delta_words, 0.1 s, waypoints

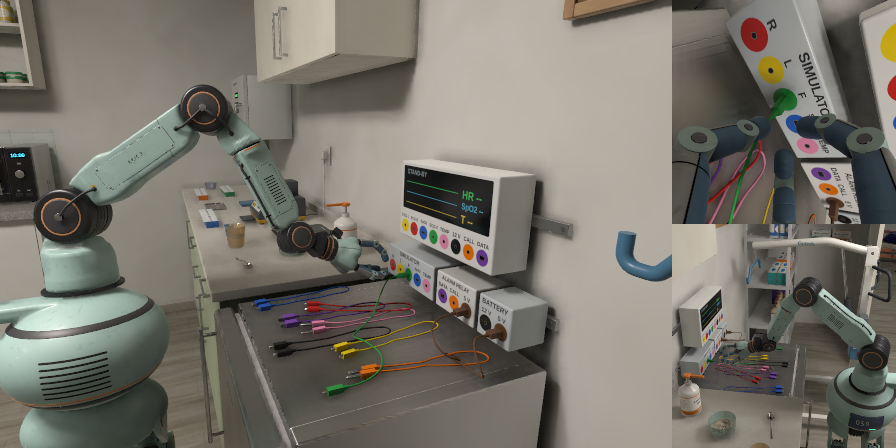R 117 375 1042, 85 40 34, 52 -53 -67, 26, tips 0 -21 146, 18 10 146, -18 11 147. Base. Camera 483, 0 24 97, 100 0 0

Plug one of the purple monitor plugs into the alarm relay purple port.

R left 16 up 3 near 4 tipnear 8 ccw 3 tipleft 3 close 1t500500500i500500501m500500501 B500500500
